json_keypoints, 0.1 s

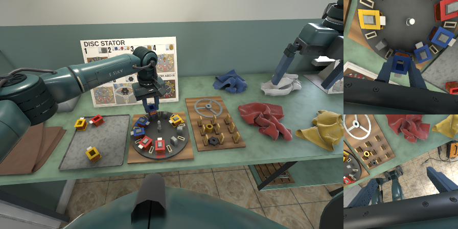R 390 -366 298, 0 0 -100, -25 -97 0, 110. L 557 26 88, 0 0 -100, -32 95 0, 33. Base. Camera 109 -9 507, 69 -7 -72, -11 -99 0
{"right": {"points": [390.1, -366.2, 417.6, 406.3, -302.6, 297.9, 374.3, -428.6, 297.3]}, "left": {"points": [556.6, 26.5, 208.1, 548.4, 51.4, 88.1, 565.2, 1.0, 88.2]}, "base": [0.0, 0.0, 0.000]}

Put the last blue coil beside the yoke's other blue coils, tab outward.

{"left": {"points": [555.1, 26.7, 199.8, 548.7, 46.4, 79.7, 562.0, 6.5, 79.9]}, "base": [-0.1, -0.1, 0.000]}
